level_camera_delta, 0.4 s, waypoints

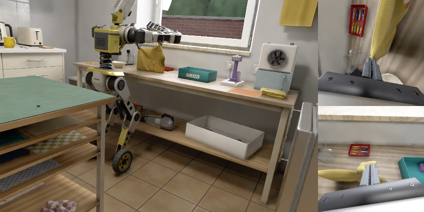R 10 51 2281, 41 62 66, 90 -19 -38, 3. L -187 114 2407, 28 85 45, -45 53 -72, 2. Base. Camera 1121, 2 28 96, 100 -8 0

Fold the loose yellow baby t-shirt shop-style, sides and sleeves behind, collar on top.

R481539468491500505498 L480539469491500505498 B500500500
